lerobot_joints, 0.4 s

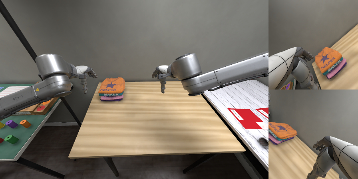R joints 110 72 -115 138 36 -56 103, 592 -154 223, 20 3 -98, 96 17 20, 104, tips 9 -10 133, 25 112 135, 6 113 135, -11 113 131. L joints 47 66 -36 137 44 -84 63, 601 237 222, 21 -3 -98, -97 13 -21, 104, tips 9 10 133, 25 -111 135, 6 -112 136, -12 -113 132. Torso joints 632. Base. Camera 140 -2 560, 76 -2 -65, -3 -100 0
{"right_j1.pos": 109.8, "right_j2.pos": 71.7, "right_j3.pos": -114.9, "right_j4.pos": 138.3, "right_j5.pos": 35.6, "right_j6.pos": -56.1, "right_j7.pos": 103.4, "right_grip.pos": 100, "right_thumb_x.pos": 8.8, "right_thumb_y.pos": -9.9, "right_thumb_z.pos": 133.1, "right_index_x.pos": 25.0, "right_index_y.pos": 112.2, "right_index_z.pos": 134.7, "right_middle_x.pos": 6.4, "right_middle_y.pos": 112.9, "right_middle_z.pos": 135.1, "right_ring_x.pos": -11.0, "right_ring_y.pos": 113.4, "right_ring_z.pos": 131.1, "left_j1.pos": 46.7, "left_j2.pos": 65.6, "left_j3.pos": -35.6, "left_j4.pos": 136.8, "left_j5.pos": 43.7, "left_j6.pos": -84.2, "left_j7.pos": 63.3, "left_grip.pos": 100, "left_thumb_x.pos": 8.8, "left_thumb_y.pos": 9.9, "left_thumb_z.pos": 133.1, "left_index_x.pos": 25.0, "left_index_y.pos": -111.0, "left_index_z.pos": 135.3, "left_middle_x.pos": 6.4, "left_middle_y.pos": -112.2, "left_middle_z.pos": 135.7, "left_ring_x.pos": -11.9, "left_ring_y.pos": -112.8, "left_ring_z.pos": 131.8, "t1.pos": 631.6, "forward.pos": 0.0, "left.pos": 0.0, "turn_left.pos": 0.0}

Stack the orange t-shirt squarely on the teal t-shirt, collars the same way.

{"done": true}
